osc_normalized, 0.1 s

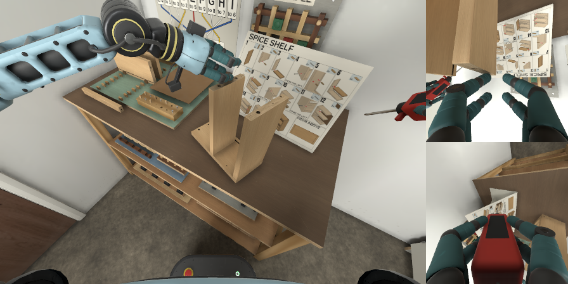R 362 -401 321, 65 0 -76, -58 64 -49, 29, tips 19 -22 129, 19 24 130, -19 26 130, -19 -25 130. L 519 -36 309, 38 -79 -48, 90 43 -1, 17, tips 19 16 131, 19 -17 132, -19 -16 131, -19 17 131. Base. Head 0 52. Camera 125 0 518, 62 0 -79, 0 -100 0

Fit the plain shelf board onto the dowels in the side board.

[0.000, -0.004, -0.001, 0.000, 0.000, 0.000, 0.74, 0.000, 0.000, 0.000, 0.000, 0.000, 0.000, 0.000, 0.000, 0.000, 0.000, 0.000, 0.000, 0.000, -0.006, -0.006, 0.000, 0.000, 0.000, 0.28, 0.000, 0.000, 0.000, 0.000, 0.000, 0.000, 0.000, 0.000, 0.000, 0.000, 0.000, 0.000, 0.000, 0.000, 0.000, 0.000, 0.000]
